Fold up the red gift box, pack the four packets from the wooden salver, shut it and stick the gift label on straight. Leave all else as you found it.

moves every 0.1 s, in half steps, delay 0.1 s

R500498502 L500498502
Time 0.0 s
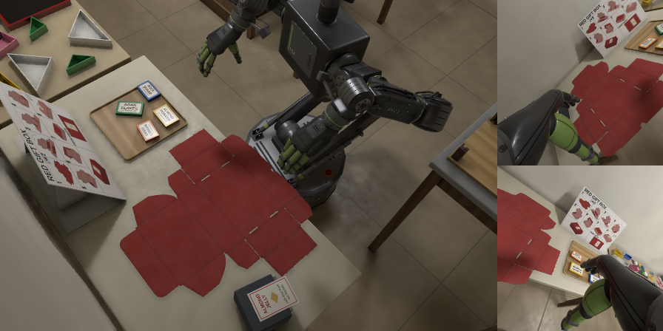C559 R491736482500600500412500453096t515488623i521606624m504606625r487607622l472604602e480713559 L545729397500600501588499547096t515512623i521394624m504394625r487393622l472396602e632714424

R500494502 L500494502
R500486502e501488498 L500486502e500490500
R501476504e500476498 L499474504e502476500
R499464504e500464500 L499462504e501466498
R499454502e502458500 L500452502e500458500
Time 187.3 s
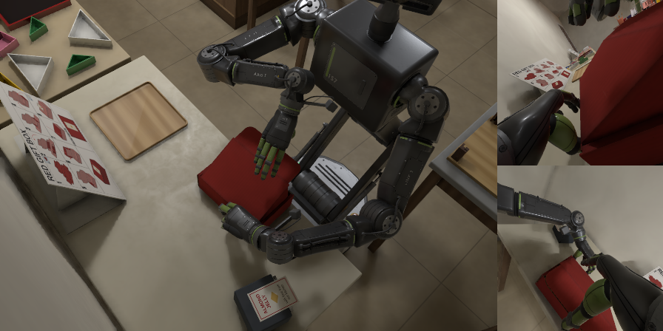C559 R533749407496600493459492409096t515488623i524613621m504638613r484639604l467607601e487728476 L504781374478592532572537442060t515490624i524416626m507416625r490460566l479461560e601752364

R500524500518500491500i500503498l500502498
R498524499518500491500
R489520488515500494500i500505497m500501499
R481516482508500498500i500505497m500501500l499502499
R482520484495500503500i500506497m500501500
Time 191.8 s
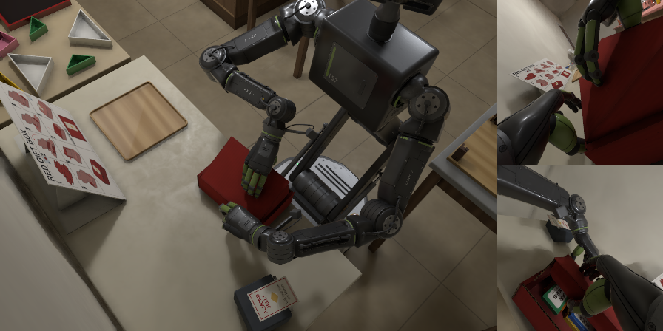C559 R522766396491598481460479411065t517512625i521593625m504591625r488587621l474585610e487738486 L504781374478592532572537442060t515491625i524416625m507416625r490460565l479461559e601752364

Rt497493500l499504499
Rt496497499
Rt497501500i500494500m501497500
hold
hold
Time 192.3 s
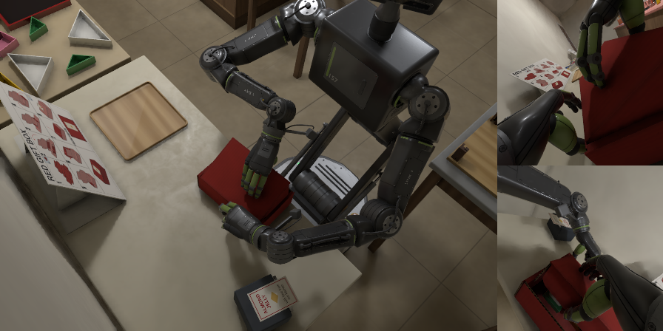C559 R522767397492598482460480410077t516500625i521593625m504592625r488587621l473589609e487738486 L504781374478592532572537442060t515491625i524416625m507416625r490460566l479461560e601752364

R501506504
hold
R501508506506498499500t497504500
R508510516507496496500
R512512524511494495500
hold
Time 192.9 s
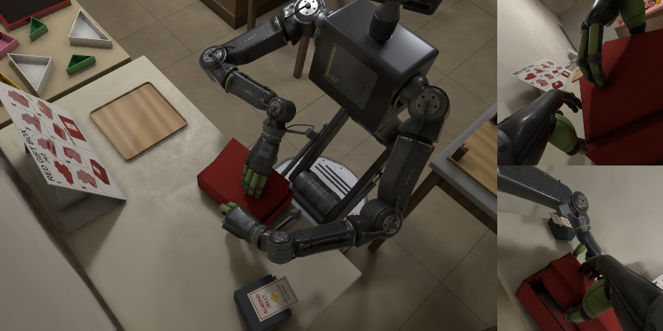C559 R523767398493598484461482410080t515500625i521594625m504594625r488587621l473589609e487738487 L504781374478592532572537442060t515491625i524416625m507416625r490460566l479461560e601752364

R504508509
Rt499505501
hold
hold
R503508505
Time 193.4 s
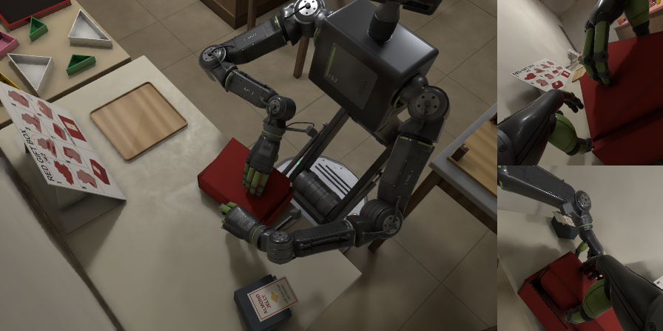C559 R523767399494599485462484409082t515499625i521595625m504595625r488587621l473589609e487738487 L504781374478592532572537442060t515491625i524416625m507416625r490460566l479461560e601752364

Rt500508501i500494501m500496501
R503506505505498497500t500507500r500501500
R504504509507494496500t500502501i500499502m500500501r500506501l500505498
R504502509509492496500t500493499i500503501m500507500r500515501l500510496
R505504505515494494500t499488498i500509499m500509500r500517500l500510496 L500498502
R504506501517496494500t498490498m501509500r500513499
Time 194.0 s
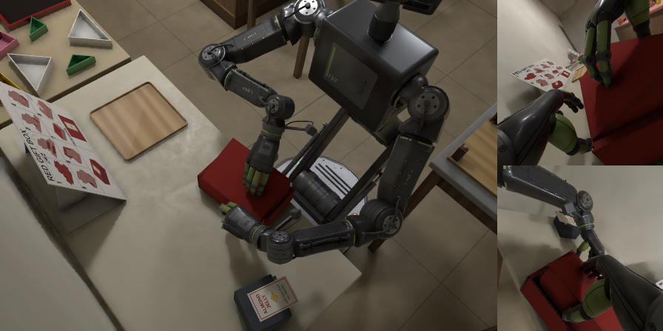C559 R524767400496599488465487407090t517495624i520600625m504600625r488598623l473595607e486737487 L504781374478592532572537442060t515491625i524416625m507416625r490460566l479461560e601752364

R506506499519498493500t499493498i501506498l499507496
R504506501521500493500t500498500i501503499
R504504499519500493500
R504504499519498493500i500501500e500484477
R504506501517498494500i500498500m500499500
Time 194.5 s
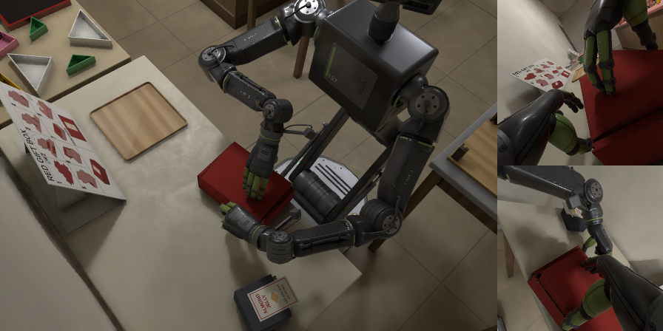C559 R525768400501600504465504406096t515487623i521608623m504608625r488607622l472601604e487733481 L504781374478592532572537442060t515491625i524416625m507416625r490460566l479461560e601752364

R504506501515500494500i500498501
R504506501511500495500m501498501
Rm501497501
hold
Rm502496501
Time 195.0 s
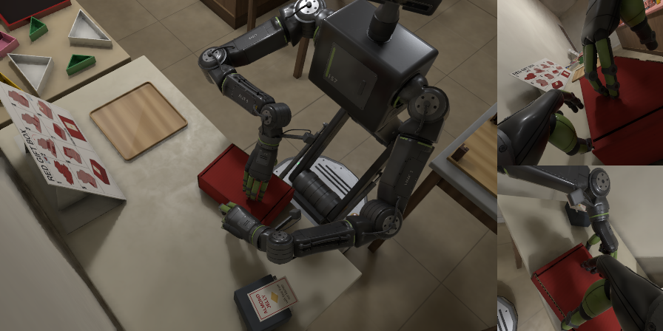C559 R525769400504599512465513407096t515487623i521606624m503608624r488607622l472601604e487732479 L504781374478592532572537442060t515491625i524416625m507416625r490460566l479461560e601752363

Rm502496502
hold
R505502505500500500500m502495502 L500498502
R510496508492500502500 L496498501
R513490509485498506500 L491498498500502500500
R513488509475498508500m500500499 L489498499
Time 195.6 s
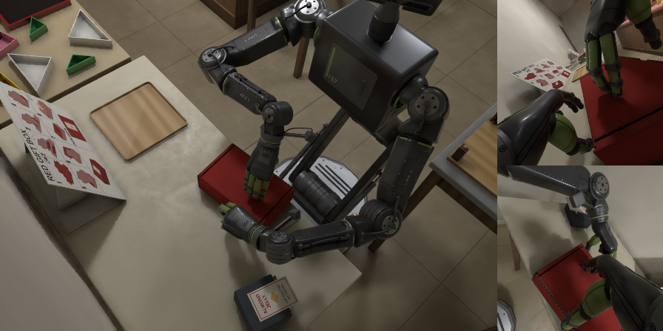C559 R526768401502600506465506406096t515487623i521606624m505604627r488607622l472601604e487733480 L503781374479592533572537441060t515491625i524416625m507416625r490460566l479461560e600752364

R515492511471500509500m499502499 L487496499498504500500
R517498510470500512500m499503499 L487496497
R516506506470500512500 L487498497500502500500
R514512505469500510500 L491498498500502500500
R509516504471500509500 L494498500
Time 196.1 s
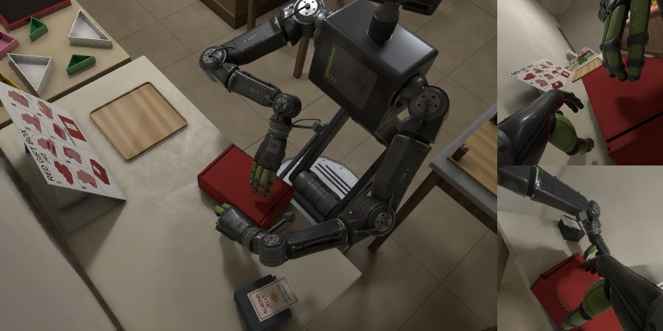C559 R530769401492597478467476409096t515487623i521606624m504606625r488607622l472601604e488741488 L500781373480592533570537439060t515491625i524416625m507416625r490460566l479461560e595749365

R505520503475500508500
R500518498481500507500e506518523
R491510490491502504500
R485502483498504500500
R485498481500506500500 L502498500
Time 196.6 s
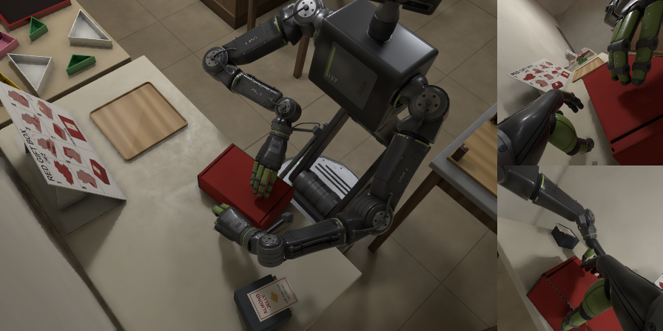C559 R528772399487593465467463413096t515487623i521606624m504606625r488607622l472601604e489745492 L499781373480592532570537439060t515491625i524416625m507416625r490460566l479461560e594749365

R487496483500510500500t500501500
R487498483500512500500
R488498484500510500500
R488498486500508500500t499502501
R491498490500508500500
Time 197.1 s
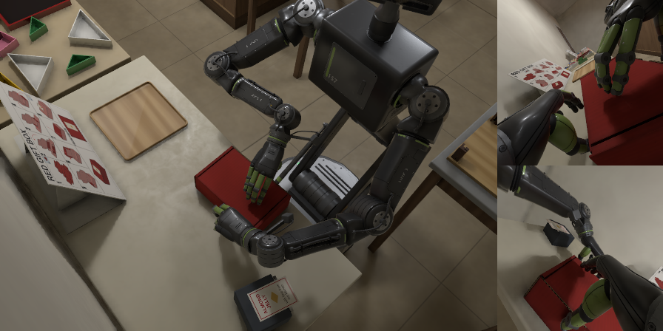C559 R524772394484593467459463417096t516487623i521606624m504606625r488607622l472601604e491746488 L499781372480592533570537439060t515491625i524416625m507416625r490460566l479461560e594749365

R494498493
R497498497
R498498500499502502500
R500498502
R502498501500500500500
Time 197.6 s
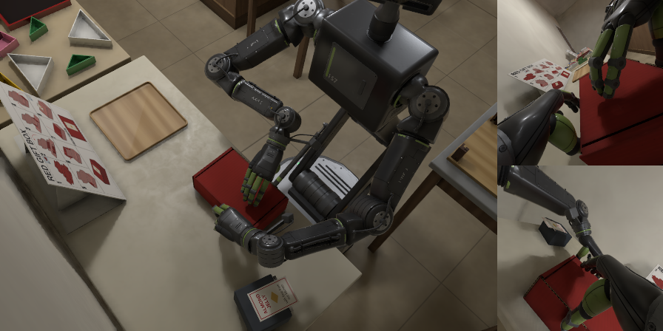C559 R523772393482593467457462418096t515487623i521606624m504606625r488607622l472601604e491746486 L499781372480592532570537439060t515491625i524416625m507416625r490460566l479461560e594749365

hold
hold
R506474509t500501500i500493501m500492500r500491500l500492504 L505468495t500492500i500509500m500508500
R510446516i500488501m500488500r500488500l500489505e489474490 L513436486t500489500i500512500m500512500
R499426521502492501500t500499500i500486501m500488500r500488500l500489504e474454502 L525410475501496504500t500489500i500512500m500512500
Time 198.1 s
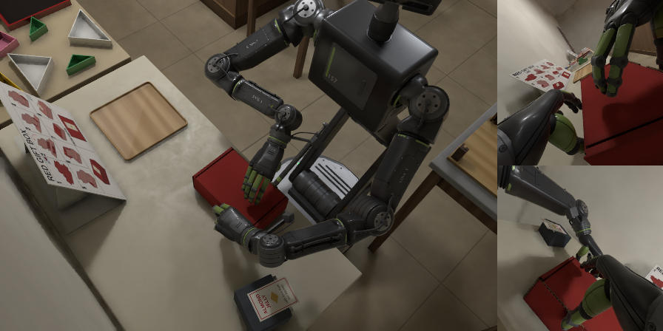C559 R524767394483593467457463418095t515489623i521598625m504599625r488599622l472594607e490744485 L500774371480592532570537439048t515485625i524423625m507422625r490460566l479461560e595747363

R477422524506482500500t500499500i500488500m500488500r500488500l500489502e462440528 L537406466501490506500t500490500i500505500m500505500
R449448535513470501500i500488500m500488500r500488500l500487500e454436573 L556426453502476510500t500497500i500505500m500505500
R427478547517462502500i500489500m500488500r500488500l500488500e459434609 L573456447504460516500t500496500m500504500e619518474
R420494551517458502500i500488500m500488500r500488500l500489500 L583478446505454519500t500498499i500502500m500502500e639526488
R418496552516456500500i500488500m500488500r500488500l500495500 L587482445505452521500t501491498i499504499m500504499r500500498l500500498
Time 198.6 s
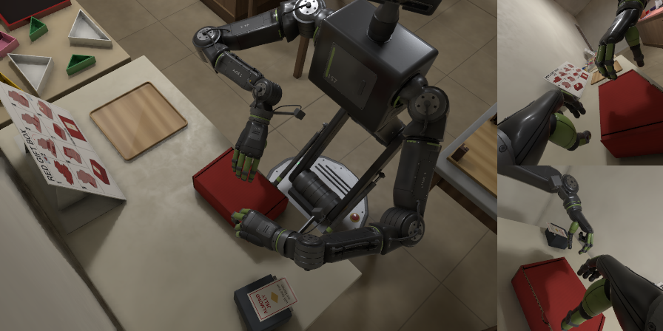C559 R510756404489596474483473405078t515488623i521579626m504581625r488581622l472575609e480727506 L515758357461588526579547461030t515476625i524431625m506431625r490460566l479461560e620748356

R418498552516456500500i500493500r500492500l500501500 L586488448507452519500t500497500i500501500m500502500r499500500l501500500
R418496550516456500500t500513503i500496499m500499499l500501500 L583492446507452519500t501493499i500503499m500504499r500500499l500500499
R417496548517456502500t500504501i500497500m500496500r500496500l500498500 L581500447505452519500t500503501i500499501m500499501r500500501l500500501
R417496548517456502500t500514501 L581508447503454520500
R420498549517456502500t500510499 L580514449503454520500
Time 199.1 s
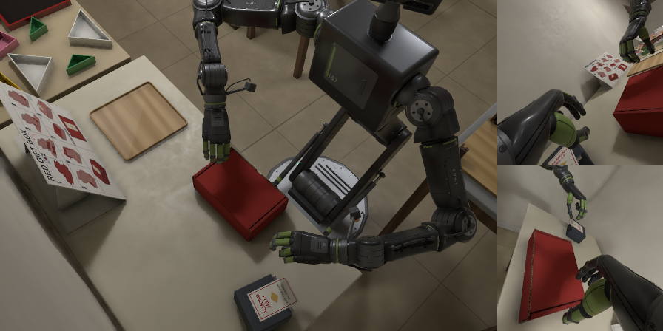C559 R488755418496599487523488403060t515496625i521570625m504571625r488571622l472572609e480715522 L537757342437577507578563500025t515473624i523432626m506433625r490460565l478461559e655750362

R422498551516456500500t500510500 L578520448505452519500i500499500m500499500
R424498550516456500500t500509500 L564530445505454519500e564500542
R425496548517456502500t500512500 L546542445504460516500e536514536
R439496538515464502500t500512500 L512546456502474510500e496532524
R457498527511474501500t500514500 L483542471
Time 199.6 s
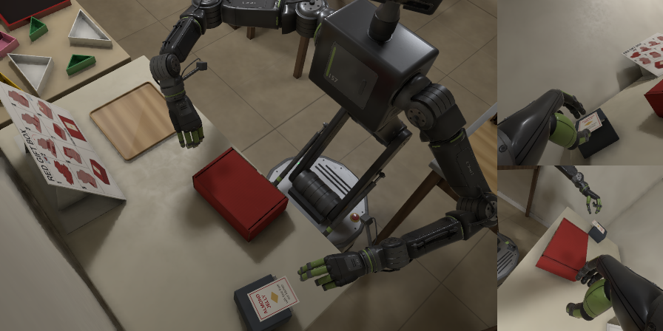C559 R468755431498600500558501419040t515515625i521570626m505570625r488570622l472572609e479714517 L550765327427567485562573529028t515474625i523432626m506432625r490460566l478461560e668752372

R479500516t500513498i500493498m500496499 L480526486
R495498505502496501500t502525493i499486496m500493497
Rt500502500i500501500m499500500
hold
L500498502
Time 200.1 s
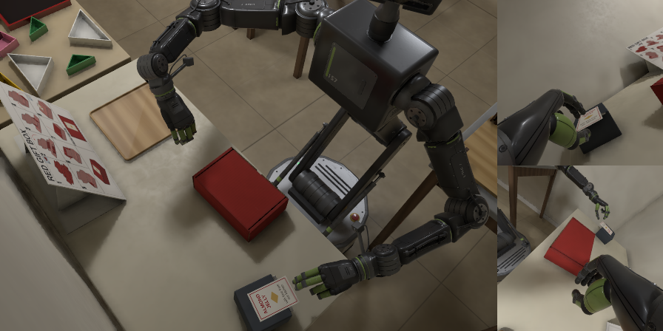C559 R465755433498600503563503422023t516529623i521566625m504568625r488570622l472572609e479714515 L548768325427567484561573529028t515474625i523432626m506432625r490460566l478461560e665756373

hold
L491504498
L477516491
L468520489
L473514490
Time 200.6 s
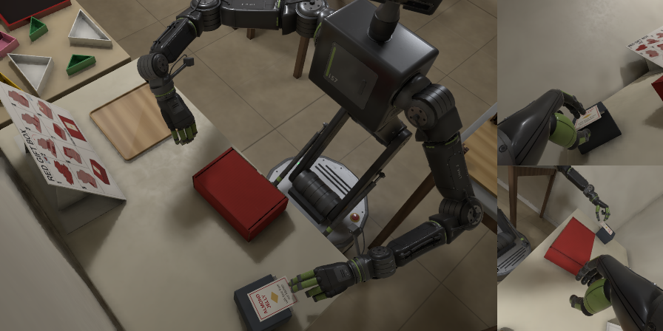C559 R465755433498600503563504422029t515525624i521569625m504569625r488570622l472572609e479714515 L543772323427567484561573529028t515474625i523432626m506432625r490460566l478461560e659760373

L484506494
hold
L500498502500498500500
L502498501
hold
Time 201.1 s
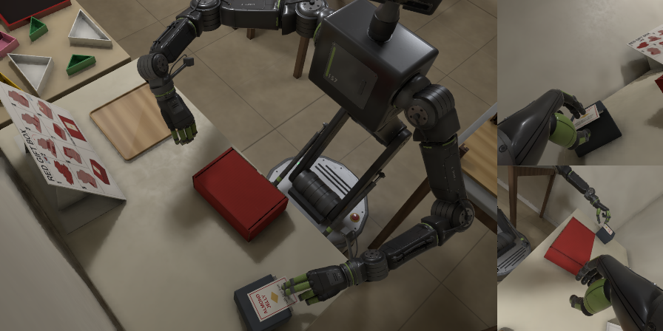C559 R465755433498600503563504422029t515525624i521569625m504569625r488570622l472572609e479714515 L541773322428567484561573530028t515474625i523432626m506432625r490460566l478461560e657761372

hold
Lt500494500i500506500m500505500
hold
Li500506500m500506500
Lt500495500i500506500m500506500
Lt500496500i500506500m500506500
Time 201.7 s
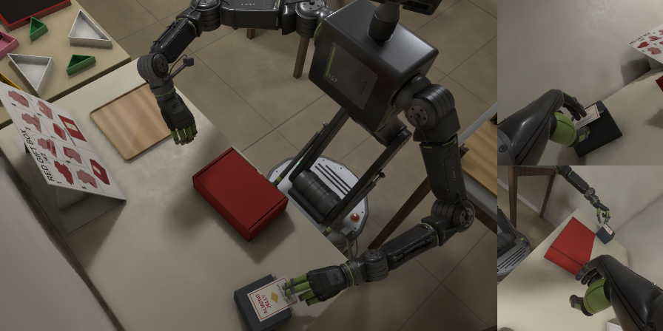C559 R465755433498600503563504422029t515525624i521569625m504569625r488570622l472572609e479714515 L541773322428567484561573530016t515469625i523438626m506437626r490460566l478461560e657761372

Lt500495500i500506500m500506500
Lt500495500i500506500m500506500
Lt499495500i500506500m500506500
L500498502t499494499i500506499m500501499
Lt500494498i500503499m499504498
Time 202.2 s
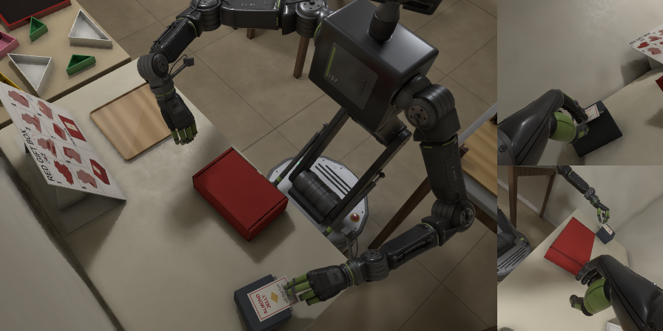C559 R465755433498600503563504422029t515525624i521569625m504569625r488570622l472572609e479714515 L541772322427567484561573530005t515465625i524447626m507444627r490460566l478461560e657761372

Lt500491497i499503498m499506497r500500499l501500499
Lr500499498l501500498
Lr500500497l501500497
Lt501492497
Lt501491497i499504499m500507497r500499498l500499498
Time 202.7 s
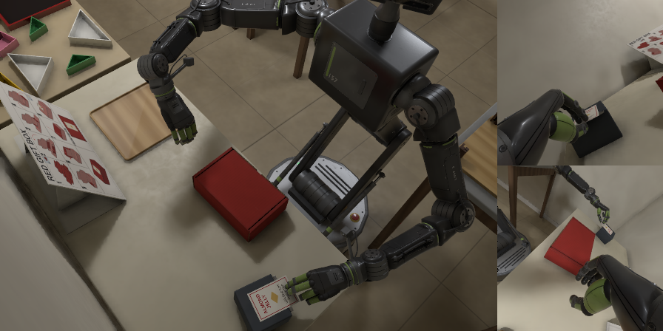C559 R465755433498600503563504422029t515525624i521569625m504569625r488570622l472572609e479714515 L541772322427567484561574530002t515462624i524447625m506444626r490460563l479461557e657761372

Lt501490497r500499498
Lt501490497i499506498m499508496r500499498l500499498
Lt501489496r500499498
R500498502 Lt501488496i498507497m499509496l500500498
L505500503
